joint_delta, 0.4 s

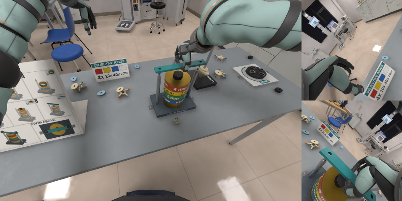R joints 115 65 -81 108 100 -79 82, 582 -108 218, 0 1 -100, 97 25 0, 12, tips 14 22 91, 15 55 92, 5 37 53. L joints 104 44 -41 43 87 -97 46, 760 249 281, 0 -1 -100, -100 0 0, 48, tips 13 -9 105, 18 -70 105, 3 -70 106. Torso joints 138. Base. Head 0 36. Camera 222 0 477, 62 0 -79, 0 -100 0

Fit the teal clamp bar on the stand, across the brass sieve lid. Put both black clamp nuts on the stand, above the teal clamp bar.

R492500498505488505504488t501509496i502490495m500500500 Lt500500500i500500500m500499500 B500500500
